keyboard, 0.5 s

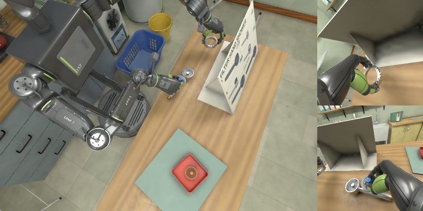R 41 682 372, 45 71 54, 77 0 -63, 5, tips 16 33 124, 16 61 125, 7 44 66, -10 41 59, -21 40 53. L 219 682 594, 0 100 -1, -100 0 3, 61, tips 16 -7 124, 24 -83 125, 6 -84 126, -10 -43 56, -22 -41 51. Base. Camera 783, -9 94 33, 100 9 0

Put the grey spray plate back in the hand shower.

R> d2 r2 w7 q1 x5 thumb 0 -2 1 index -1 2 1 ring 0 1 -1 little -1 1 0 L> x15
